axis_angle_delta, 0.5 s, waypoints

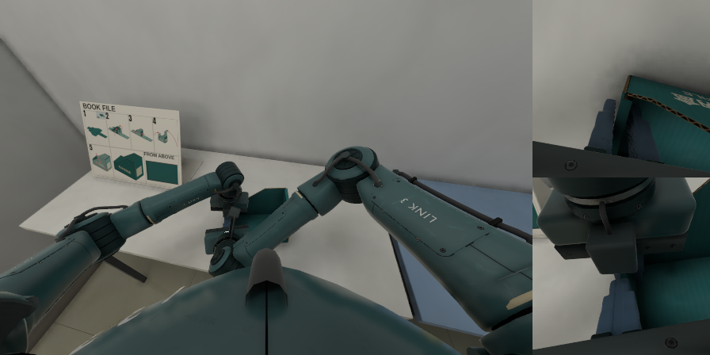R 393 120 81, 79 22 -57, 20 -97 -10, 0. L 440 126 38, 0 14 -99, 4 -99 -14, 15. Base. Head 0 46. Camera 108 -1 578, 70 0 -71, 0 -100 0

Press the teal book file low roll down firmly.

right position: -0.3 -0.1 -2.0; rotation: -0.28 0.95 0.10 2.9; gripper: 0.0
left position: 0.4 0.1 2.0; rotation: -1.00 -0.06 0.00 7.5; gripper: 2.2
base: 0.0 0.0 0.0
